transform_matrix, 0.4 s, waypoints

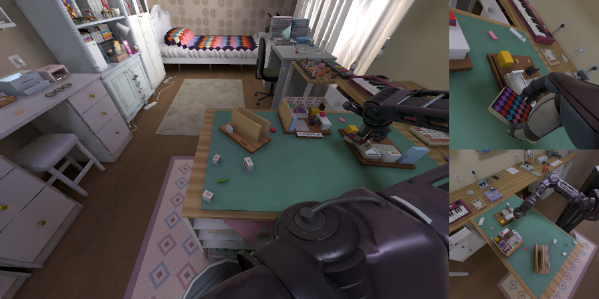R 127 -693 96, -1 0 -100, -20 -98 0, 38, tips 13 13 105, 20 64 105, 5 64 105, -9 36 47, -18 35 43. Base. Head -38 46. Camera 112 -53 470, 55 -43 -72, -62 -79 0
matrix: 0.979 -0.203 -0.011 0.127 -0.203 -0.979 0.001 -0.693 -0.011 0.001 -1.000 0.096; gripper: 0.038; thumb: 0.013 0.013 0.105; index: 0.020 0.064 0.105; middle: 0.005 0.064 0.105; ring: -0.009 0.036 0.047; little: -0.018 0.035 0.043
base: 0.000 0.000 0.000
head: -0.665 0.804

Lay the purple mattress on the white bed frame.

matrix: 0.840 -0.543 -0.017 0.107 -0.543 -0.840 0.004 -0.751 -0.016 0.006 -1.000 0.095; gripper: 0.024; thumb: 0.013 0.028 0.102; index: 0.019 0.057 0.105; middle: 0.005 0.058 0.104; little: -0.018 0.035 0.042
